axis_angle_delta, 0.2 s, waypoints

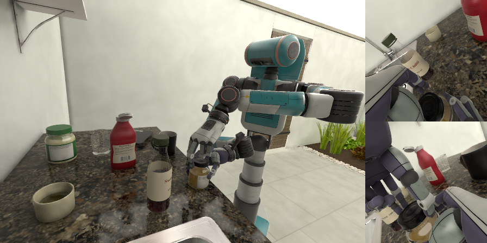R 607 -68 48, 93 11 -34, 12 -99 0, 59, tips 15 8 124, 21 82 123, 4 82 124, -12 81 120, -28 75 107. L 609 -70 93, 0 0 -100, -98 18 0, 67, tips 15 -6 122, 23 -89 123, 6 -89 123, -8 -32 78, -19 -32 70. Camera 1064 167 355, -80 -55 -26, -58 81 7

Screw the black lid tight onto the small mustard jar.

right position: 0.0 0.0 0.0; rotation: 0.69 -0.17 -0.70 0.1; gripper: 4.4; thumb: 0.0 4.4 -1.5; index: -0.1 -2.4 -0.3; middle: 0.1 -2.1 -0.5; ring: 0.1 -0.8 0.0; little: 0.0 0.1 0.0
left position: 0.1 0.2 0.0; rotation: 0.00 0.00 1.00 26.0; gripper: 6.8; thumb: 0.0 0.0 0.0; index: 0.0 0.0 0.0; middle: 0.0 0.0 0.0; ring: 0.0 0.0 0.1; little: 0.1 0.0 0.0
